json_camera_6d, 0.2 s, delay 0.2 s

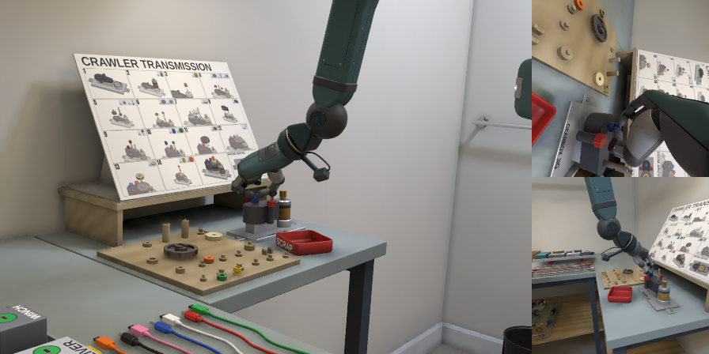R -23 39 1276, -11 67 73, -99 -3 -12, 2, tips 18 34 107, 19 57 108, 6 45 63. Base. Camera 336, 5 -98 -17
{"arm": {"position": [-0.023, 0.039, 1.276], "rotation": [0.059, 0.739, -0.671, -0.992, -0.032, -0.122], "gripper": 0.002, "thumb": [0.018, 0.034, 0.107], "index": [0.019, 0.057, 0.108], "middle": [0.006, 0.045, 0.063]}, "base": [0.000, 0.000, 0.000]}

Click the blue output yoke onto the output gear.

{"arm": {"position": [-0.023, 0.039, 1.275], "rotation": [0.063, 0.737, -0.673, -0.991, -0.032, -0.127], "gripper": 0.008, "thumb": [0.018, 0.029, 0.107], "index": [0.019, 0.061, 0.108], "middle": [0.006, 0.045, 0.063]}, "base": [0.000, 0.000, 0.000]}
